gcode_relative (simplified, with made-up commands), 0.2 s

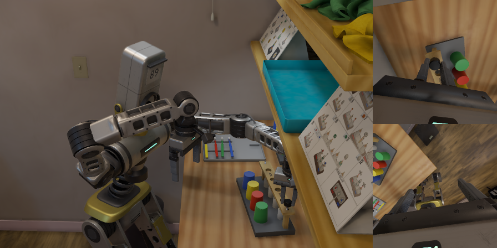R 367 -167 1230, 0 0 -100, 0 -100 0, 110. L 594 158 983, 0 0 -100, -99 -15 0, 27. Base. Camera 936 -1092 1932, -47 76 -46, 85 52 -1

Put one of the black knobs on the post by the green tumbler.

T2 G91 G1 X0.4 Y1.2 Z-8.3 A0.0 B0.0 C0.0 S24.9
